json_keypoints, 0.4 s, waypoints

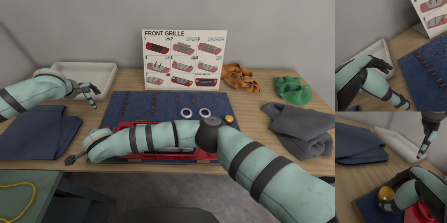R 392 278 46, -8 32 -94, 93 37 5, 30, tips 13 17 104, 18 60 106, 3 60 105. L 580 312 108, 4 -22 -98, -98 -18 0, 74, tips 12 4 105, 18 -82 106, 3 -82 105. Base. Head 0 41. Camera 166 3 539, 62 0 -78, 0 -100 0
{"right": {"points": [401.5, 239.9, 159.4, 369.2, 268.9, 44.8, 415.6, 287.7, 47.4], "thumb": [12.6, 17.4, 104.3], "index": [17.8, 59.7, 105.6], "middle": [3.4, 60.5, 105.2]}, "left": {"points": [575.5, 337.9, 224.7, 534.2, 303.4, 107.7, 626.1, 320.6, 107.5], "thumb": [12.2, 4.1, 105.0], "index": [18.0, -82.2, 105.6], "middle": [3.4, -81.9, 104.9]}, "base": [0.0, 0.0, 0.000], "head": [-0.001, 0.722]}

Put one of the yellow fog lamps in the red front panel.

{"right": {"points": [425.5, 213.7, 191.2, 400.9, 242.6, 76.0, 433.8, 256.0, 77.9], "thumb": [13.7, 31.0, 101.5], "index": [17.5, 49.8, 103.5], "middle": [3.6, 55.5, 104.0]}, "left": {"points": [575.5, 337.8, 224.9, 534.1, 303.3, 107.8, 626.3, 320.6, 107.7], "thumb": [12.3, 4.0, 105.0], "index": [18.0, -82.4, 105.6]}}
